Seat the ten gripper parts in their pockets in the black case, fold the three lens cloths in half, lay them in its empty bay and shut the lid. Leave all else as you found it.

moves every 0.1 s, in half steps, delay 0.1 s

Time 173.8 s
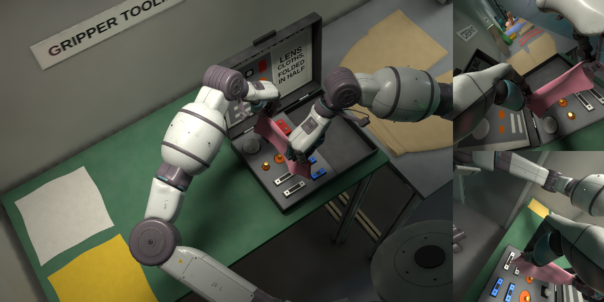C561 R548819421500600499417499445000t518547654i526564655m506562654e674794431 L521819458500600500416500445000t521435649i530419654m506415653e447797349

R568500550e554512488 L567500551e542486559
R571502552e556512487 L573502553
R574504555e554512485 L574504555
R571508555e551518486 L573508553
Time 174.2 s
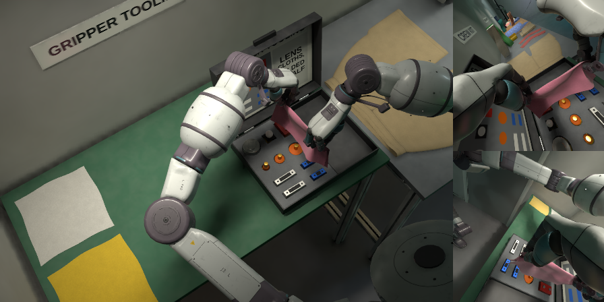C561 R564820432499600499417499445000t518547654i526564655m506562654e686797428 L536819469500600499416500445000t521435649i530419654m506415653e457795362

R564510549e543512486 L564510546
R552516538 L552516538
R536534525 L536536525
R523554517 L526554516
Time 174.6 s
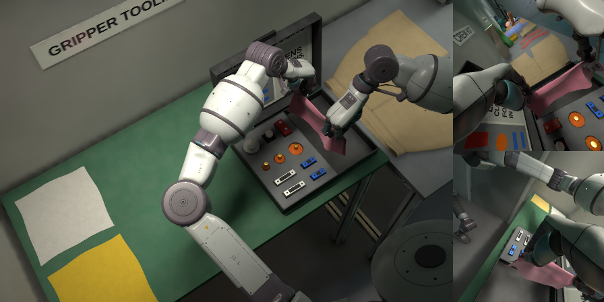C561 R573824439499600499416499445000t518547654i526564655m506562654e695801426 L545823476500600500416500445000t521435649i530419654m506415653e465796371

R512558510 L512558510
R506548505501498498500 L503548505
R502526501e507508498 L500526500
Re504496498 L501508498e498498499
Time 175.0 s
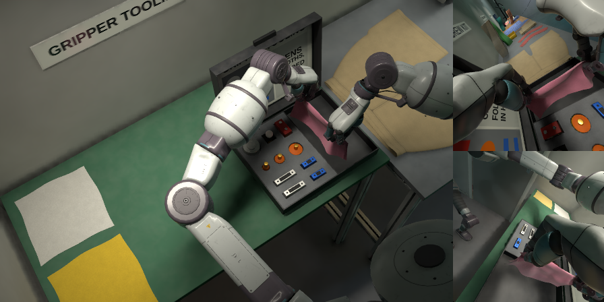C561 R575834440500600499417500444000t518547654i526564655m506562654e697806425 L547833477501600500416500445000t521435649i530419654m506415653e465801372

R500498497
hold
hold
hold
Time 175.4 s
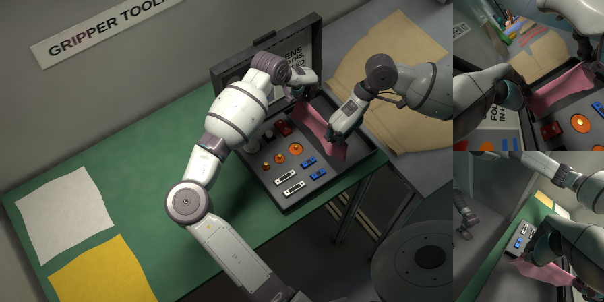C561 R575834440500600500417500444000t518547654i526564655m506562654e697805425 L547833477501600500416501445000t521435649i530419654m506415653e465800372

hold
hold
hold
hold
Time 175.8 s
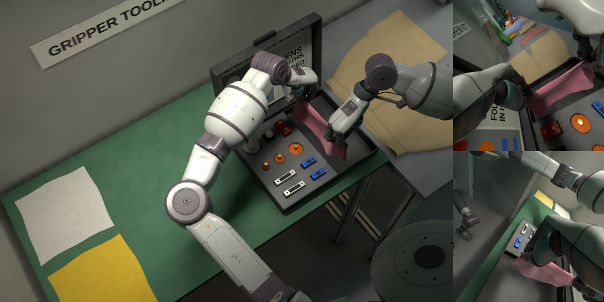C561 R575834440500600500417500444000t518547654i526564655m506562654e697805425 L547833477501600500416501445000t521435649i530419654m506415653e465800372

hold
hold
hold
hold
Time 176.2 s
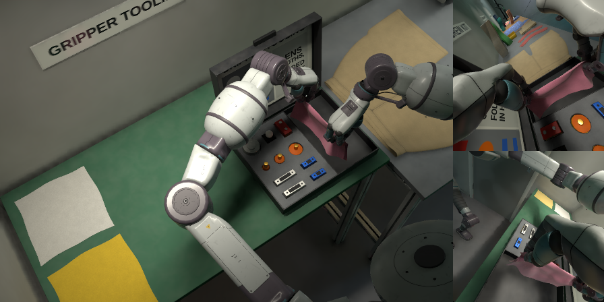C561 R575834440500600500417500444000t518547654i526564655m506562654e697805425 L547833477501600500416501445000t521435649i530419654m506415653e465800372

hold
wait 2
R498506499 L495508496
R495514496 L494516492
R495524493 L492524491
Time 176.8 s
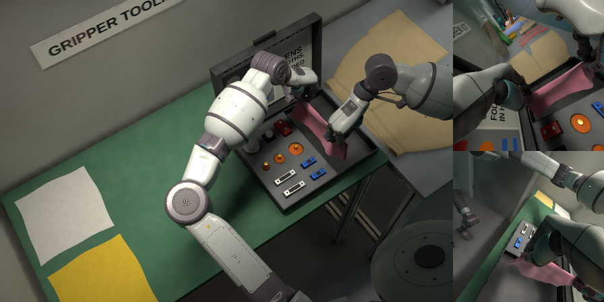C561 R574835440500600500417500444000t518547654i526564655m506562654e697806425 L546834476501600500416501445000t521435649i530419654m506415653e464801371

R495528493 L494526492
R497530495 L497530495
R500530497 L498528499
R504528501 L502530501
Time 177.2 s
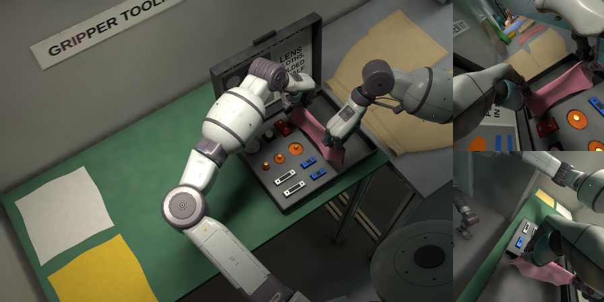C561 R574840438500600500417500444000t518547654i526564655m506562654e697809425 L546840475501600500416501445000t521435649i530419654m506415653e463804370

R507526504e508508496 L503530503
R510524506e512506495 L509528505
R515520510 L514522509
R520516514 L518518513e514500514
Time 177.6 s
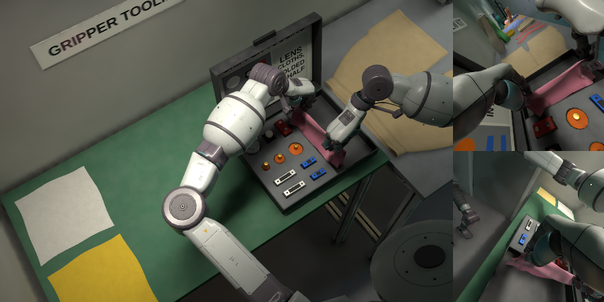C561 R576846440500600500417500444000t518547653i526564655m506562654e699811424 L547846476501600500416501445000t521435649i530419654m506415653e463807371

R523514517 L521516515
R526514516 L526514516
R526514516 L526514516
R524514515 L526514516502500501500
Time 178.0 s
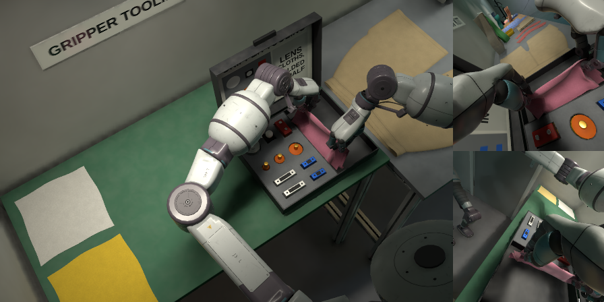C561 R580849443500600499417500444000t518547654i526564655m506562654e703813423 L551849479501600500416500445000t521435649i530419654m506415653e467808374

R521516515 L524516515
R520516514 L522516514
R520516514e514502493 L521516515
R521516515e514500493 L522516514
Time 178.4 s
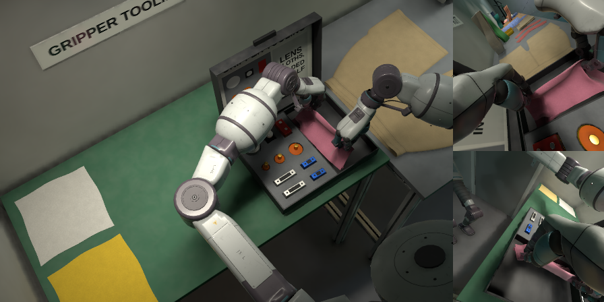C561 R585852446500600499417500444000t518547654i526564655m506562654e705815421 L556852482500600500416500445000t521435649i530419654m506415653e471809378

R522516514 L521516515
R522516514 L521516515e520500517
R521516515 L522516514
R521516515 L522516514
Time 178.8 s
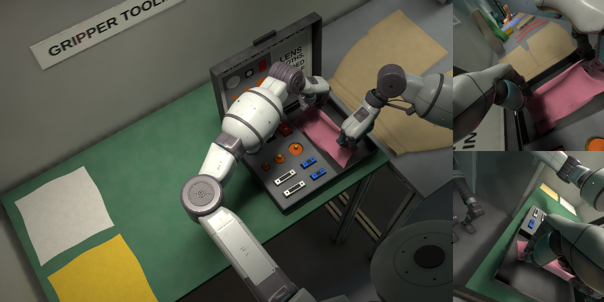C561 R589855449500600500417500444000t518547654i526564655m506562654e708816420 L561855486500600500416500445000t521435649i530419654m506415653e475810381

R521516512 L522516514
R521516512 L522516514
R520516514 L520516514
R517512511 L517514511
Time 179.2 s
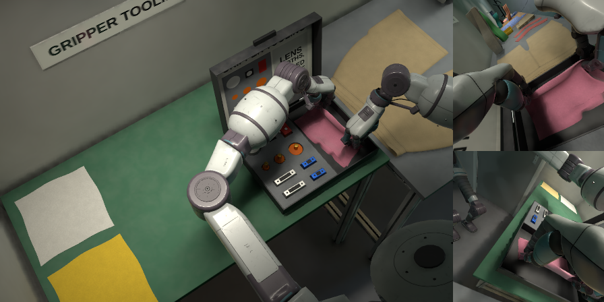C561 R594859452500600499417500444000t518547654i526564655m506562654e711818418 L566859489500600500416500445000t521435649i530419654m506415653e479812384

R512508507 L512510507
hold
R502502501 L502500501
hold
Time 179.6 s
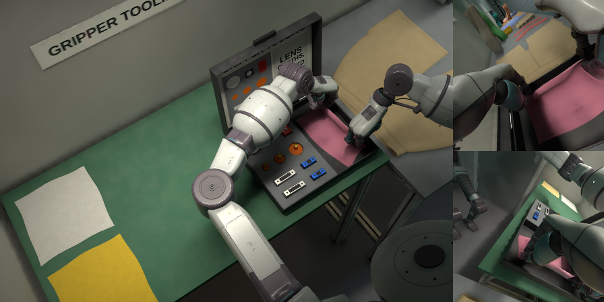C561 R596860453500600500417500444000t518547654i526564655m506562654e711818418 L568860490500600500416500445000t521435649i530419654m506415653e481813385

hold
hold
R496500499 L497500500
R490500497 L493500499
R485500496 L490500499
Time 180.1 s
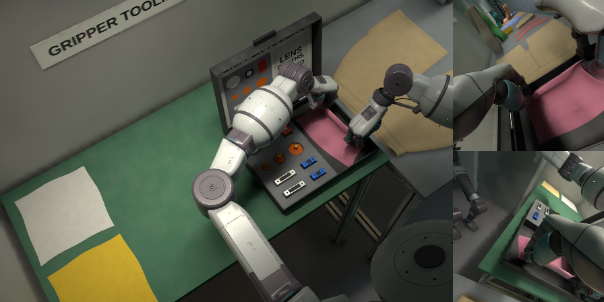C561 R595861453500600500417500444000t518547654i526564655m506562654e711819418 L567860490500600500416500445000t521435649i530419654m506415653e480813385

R483500496 L490500499
R483500496e489492507 L490500499
R483500496 L488500498
R483500496 L488500498
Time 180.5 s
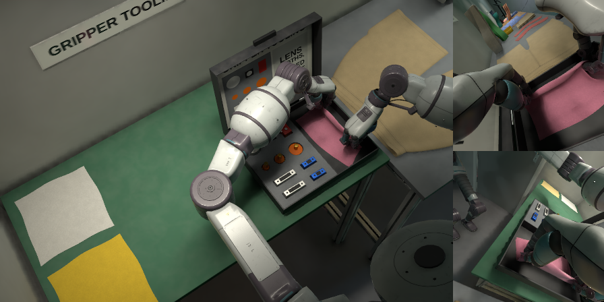C561 R591861452501600499417500444000t518547653i526564655m506562654e708818420 L565860490500600501416500445000t521435649i530419654m506415653e479813384

R483500496 L490500499e494494495
R483500496 L490500499
R484498497 L490498499
R487500497 L493500499
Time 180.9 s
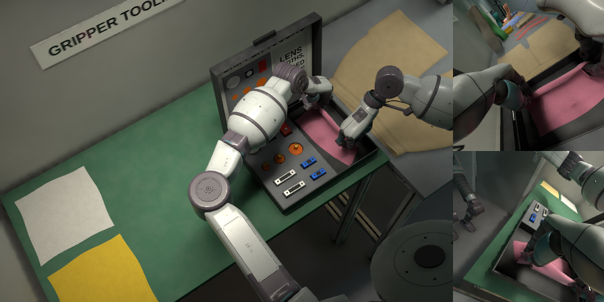C561 R588860451500600500417500444000t518547654i526564655m506562654e706818421 L562860490500600501416500445000t521435649i530419654m506415653e478812383

R491500498 L494500500
R496500499
L498500499
hold
hold
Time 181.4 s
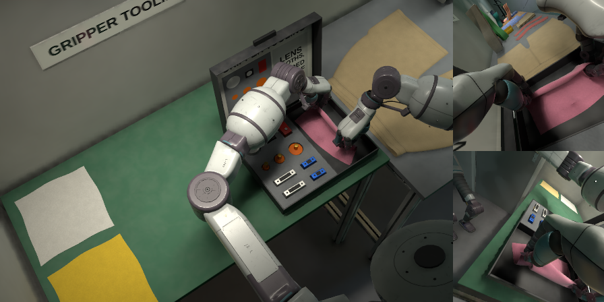C561 R587861451500600500417500444000t518547653i526564655m506562654e705818421 L562860489500600500416500445000t521435649i530419654m506415653e477813383

hold
R495492496 L497492497
R494480492 L491482492
R489470488 L485472490
R486466486 L482470487
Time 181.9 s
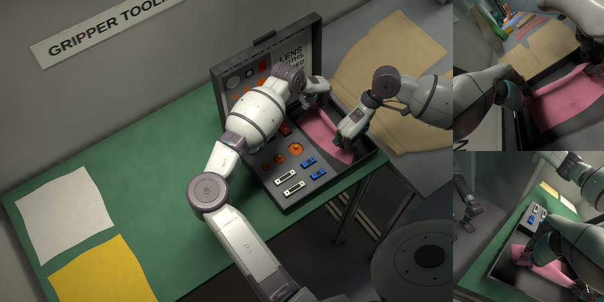C561 R586858450500600500417500444000t518547654i526564655m506562654e705817422 L561858489500600501416500445000t521435649i530419654m506415653e476811382

R483466486 L482470485
R483466486e490480505 L480470486
R480464486e490478505 L480468486
R479462485e486480507 L480466486
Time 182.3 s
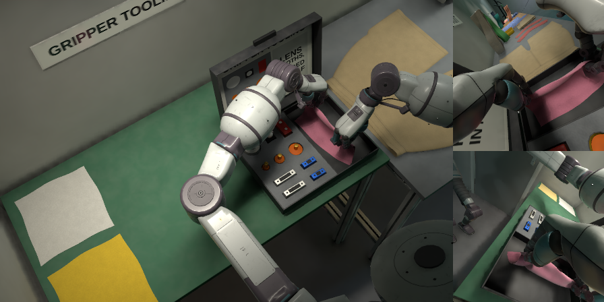C561 R582850447500600500417500444000t518547653i526564655m506562654e702813423 L556851485500600501416501445000t521435649i530419654m506415653e472809379

R477464483e485484508 L480464486e486478486
R477464483e484484507 L479464488
R474470484e484486507 L478466486
R473478482e479488509 L477470483
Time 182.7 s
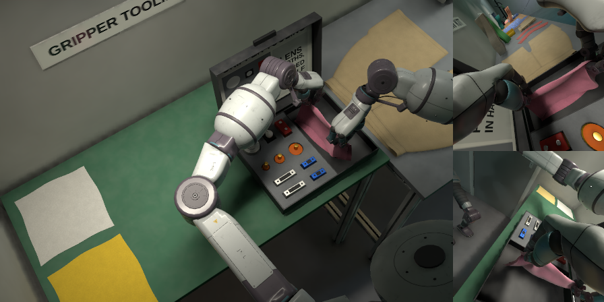C561 R577842443500600500417500444000t518547654i526564655m506562654e699810425 L552843482500600501416501445000t521435649i530419654m506415653e469804376

R471488481e479492509 L474482484
R469494481e479496509 L472492484
R473500482e484498507 L476498485
R480502486 L483500489
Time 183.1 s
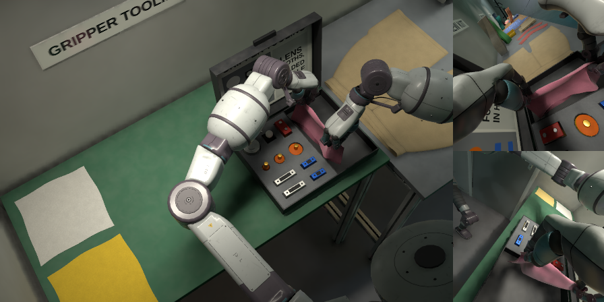C561 R571841440500600500417500444000t518547653i526564655m506562654e694808426 L547841479500600501416500445000t521435649i530419654m506415653e465804372

L491500492
R498502499 L497504497
R500510500 L500510500
R500518500 L502518501
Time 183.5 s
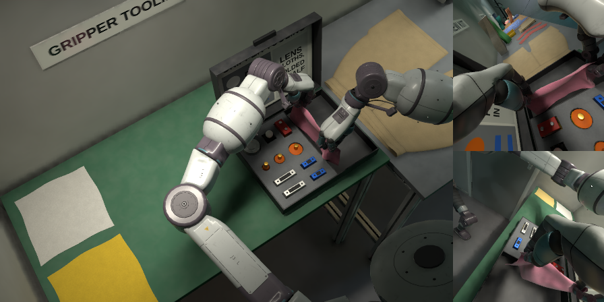C561 R570841438500600500417500444000t518547653i526564655m506562654e694809427 L545841478500600501416500445000t521435649i530419654m506415653e464805371

R503522503 L502522501
R506522505 L503524503
R512520507 L509520505
R517518511 L515518510
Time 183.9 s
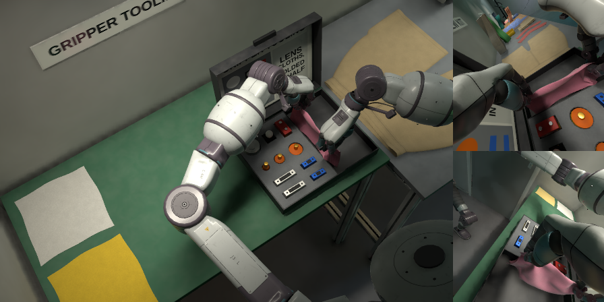C561 R570846439500600500417500444000t518547653i526564655m506562654e695811426 L546846478500600500416500445000t521435649i530419654m506415653e464807371

R521516515 L521516515
R524516515e519504493 L526516516e520500517
R524514515e521502491 L526516516
R524514515e521504491 L526514516
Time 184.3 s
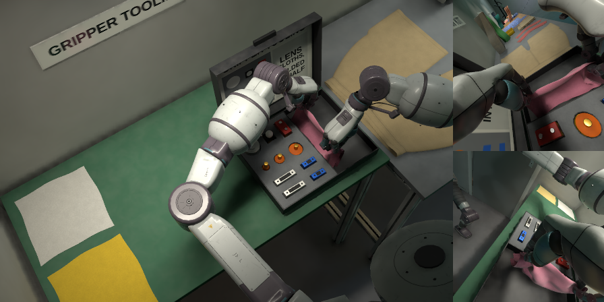C561 R575849442500600499417500444000t518547653i526564655m506562654e699813425 L550849481500600500416500445000t521435649i530419654m506415653e468808375

R521516515 L521516515
R520518514 L521516515
R520518514 L521518512
R520518514 L521518512
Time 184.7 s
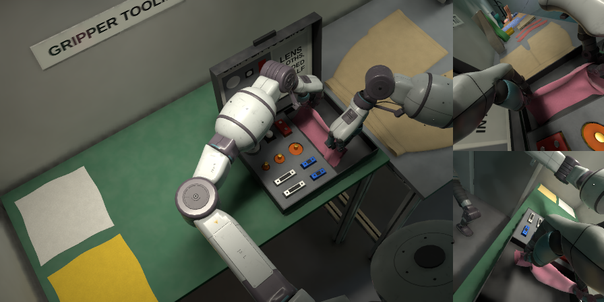C561 R579852445500600500417500444000t518547653i526564655m506562654e702815423 L555852484500600500416500445000t521435649i530419654m506415653e472810378

R520518514 L520516514
R521518512 L520518514
R521518512 L520518514
R520518514 L521518512e517502511
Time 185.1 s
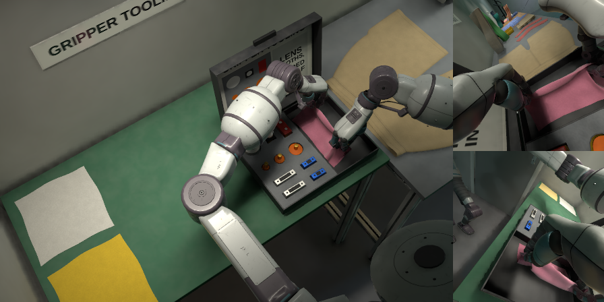C561 R584857448500600499417500444000t518547653i526564655m506562654e704817422 L560857488500600500416500445000t521435649i530419654m506415653e475812381

R520518514 L521518512
R521516512 L518516513
R516514509 L515516510
R509510508 L512508507
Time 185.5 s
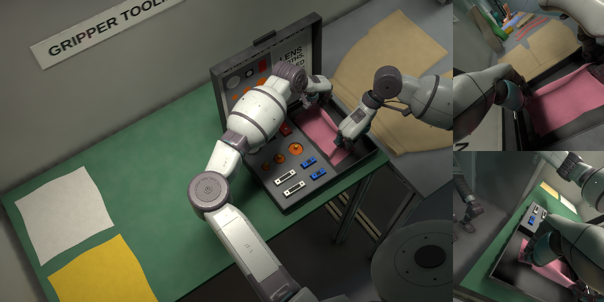C561 R588860450500600499417500444000t518547653i526564655m506562654e707818421 L564860490500600500416500445000t521435649i530419654m506415653e479813384

L505504504
R502502501
hold
hold
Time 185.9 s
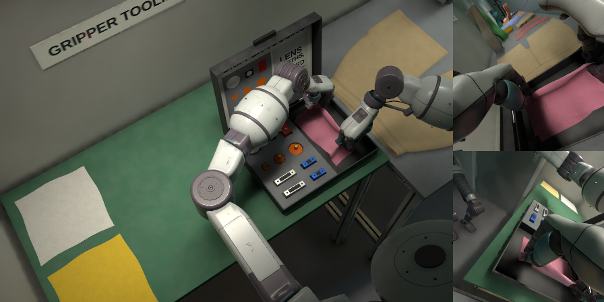C561 R589861451500600500417500444000t518547653i526564655m506562654e707819420 L564861491500600500416500445000t521435649i530419654m506415653e480813384

hold
R507502501 L502500501
R513502500 L503502503
R517502501 L504502501
R517502501e514494493 L504502501
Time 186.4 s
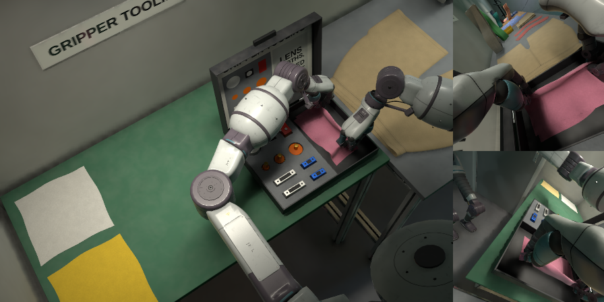C561 R591861451500600500417500444000t518547654i526564655m506562654e708819420 L565861491500600500416500445000t521435649i530419654m506415653e480813384

R512502502
hold
hold
hold
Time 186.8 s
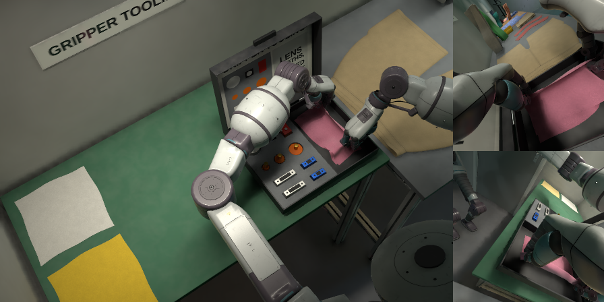C561 R592861451500600500417500444000t518547654i526564655m506562654e710818419 L565861491500600500416500445000t521435649i530419654m506415653e480813385

hold
Rt506525491m500494497 Lt503489495i499512496
Rt505515494i503490496m500502498 Lt502500499i499508498
Rt504496499i504508500m500512500 Lt501520503i499501499m500500501
Rt503484500i502515499m500517500 Lt501528504i500496501m500499502
Rt502482500i502520500 Lt501527503i500493501
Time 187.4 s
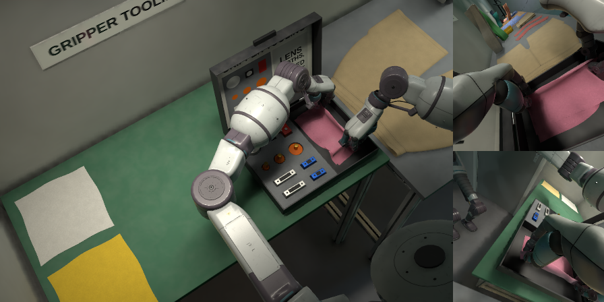C561 R592861451500600500417500444007t521544653i529569654m506573654e709818419 L565861491500600501416500445013t522451652i530420653m506415654e480813385

Ri501517500m500513501 Lt500519502
Rt500495500i501509500 Li500498500
Lt500504500
Rm500501500 Lt500501500
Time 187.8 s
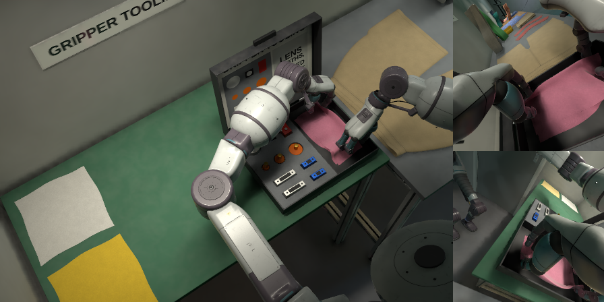C561 R592861451500600500417500444035t522530653i530586654m506585655e709818419 L565861491500600500416500445034t522469653i530414654m506414655e480813385

Ri500499500
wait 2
R507494504 L506494505
R514488509 L514488509
R518480513 L519480511
R521474512 L521474512e519480511
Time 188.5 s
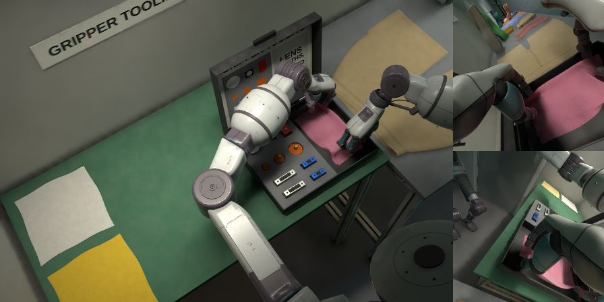C561 R594860452500600500417500444034t522530653i530585654m506585655e710818418 L567859492500600500416500445035t521469653i530414654m506414655e482812386

R524466509 L522466511
R522458505 L522458505
R518452500 L520450498
R515450494e510478495 L515448494
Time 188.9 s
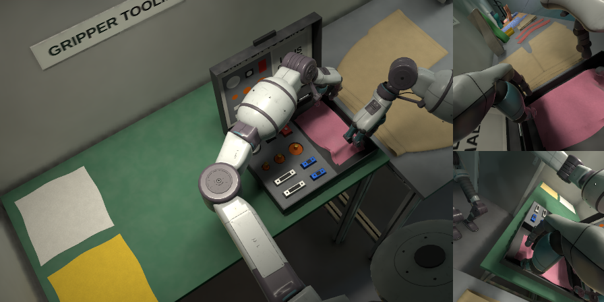C561 R599852454500600500417500444034t522530653i530585654m506585655e712815417 L571852494500600500416500445035t521469653i530414654m506414655e486807388

R508466494e505482497 L507468495
L501488496
hold
hold
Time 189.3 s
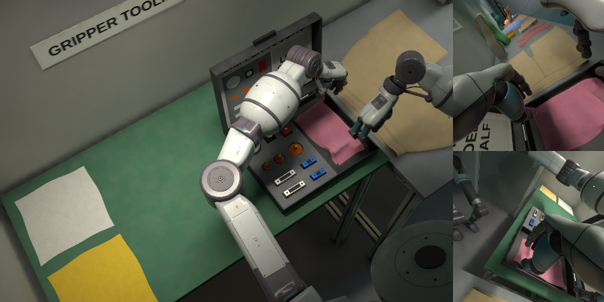C561 R600846453500600500417500444034t522530653i530585654m506585655e713812417 L573846493500600501416500445035t521469653i530414654m506414655e486805388

hold
hold
L500500500
hold
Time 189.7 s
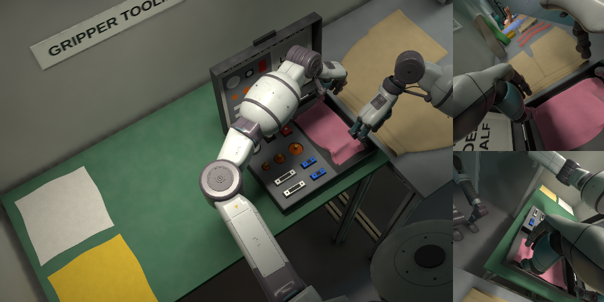C561 R600846453500600500417500444034t522530653i530585654m506585655e713812417 L573846493500600500416500445035t521469653i530414654m506414655e486805388

B501498500
B503492500
L502500501 B505483500
B508475500
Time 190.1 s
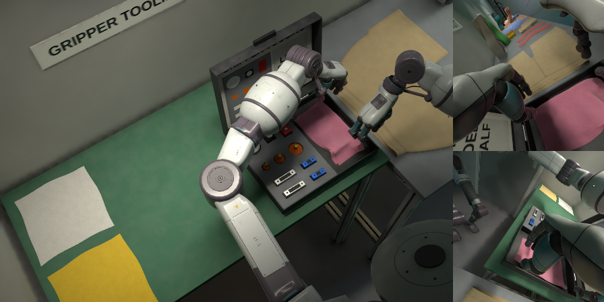C561 R601846454501600500417500444034t522530653i530585654m506585655e716812419 L574846494500600501416501445035t521469653i530414654m506414655e489805390

B509470500
B510469500
B509472500
B507478500
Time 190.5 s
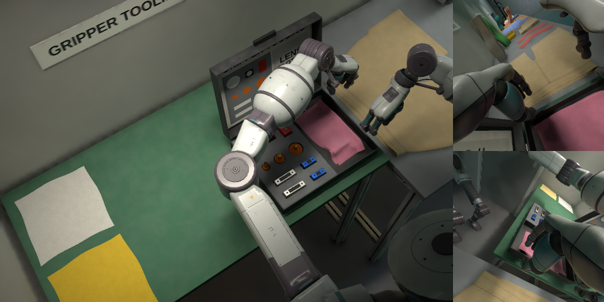C561 R614847463500600499417500444034t522530653i530585654m506585655e727812426 L587846502500600500416500445035t521469653i530414654m506414655e500805397

B504487500
hold
hold
L480490483500498500500t500501500 B500500500
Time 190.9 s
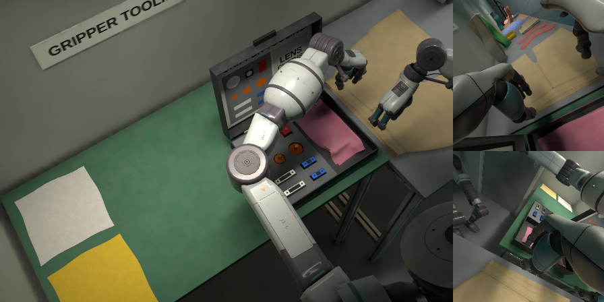C561 R617847465500600499417500444034t522530653i530585654m506585655e730812428 L589846504500600500416500445035t521469653i530414654m506414655e503805399

L465482468500496500500t500504500i500496500m500496500
L451474453500496500500t500508500i500493500m500493500
L440472441498494499500t500510500i500490500m500490500e430486449
L431472436498494499500t500511500i500489500m500489500e427484441
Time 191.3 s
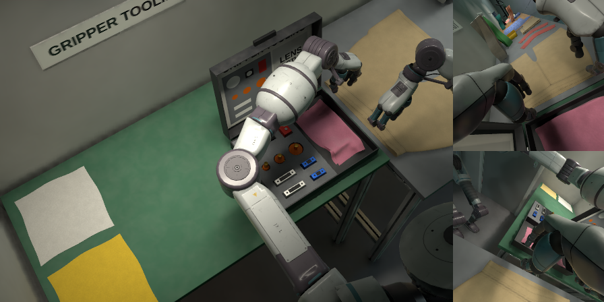C561 R617847465500600499417500444034t522530653i530585654m506585655e730813428 L582842497500600501418500443045t521475653i530409654m506409655e492803392

L428476437498494499500t500511500i500489500m500489500e428486437
L431484439498492499500t500511500i500489500m500489500
L431490439497492500500t500512500i500489500m500489500
L432496438497490500500t500512500i500489500m500489500
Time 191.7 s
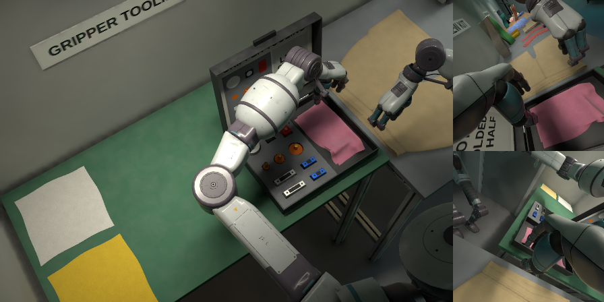C561 R617847465500600500417500444034t522530653i530585654m506585655e730813428 L565838482500600501422501438076t521490654i530394655m505394655e477802378

L431498436498488499500t500512500i500489500m500489500e440498428
L428500437498486499500t500511500i500489500m500489500e439496420
L428496437498486499500t500511500m500489500e443496418
L428498437497486500500t500510499i500491500m500489500
